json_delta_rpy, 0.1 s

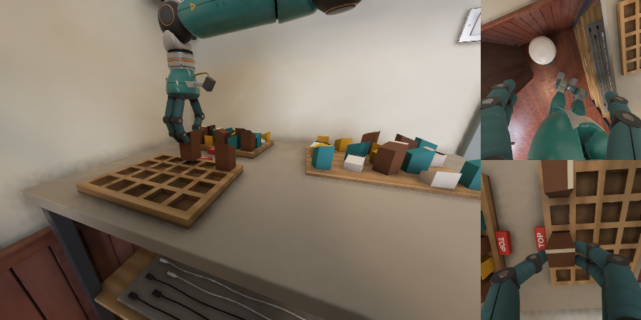R 611 -101 897, 1 0 -100, -68 74 0, 33, tips 0 -25 145, 12 25 147, -12 25 146. L 300 220 1073, 1 0 -100, 38 -93 0, 126, tips 0 75 145, 12 -74 147, -12 -74 147. Base. Head -26 20. Camera 183 -41 976, 85 -41 -34, -44 -90 0

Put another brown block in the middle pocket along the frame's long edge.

{"right": {"position": {"x": 0.2, "y": 0.1, "z": -3.0}, "grip": 0.15}}
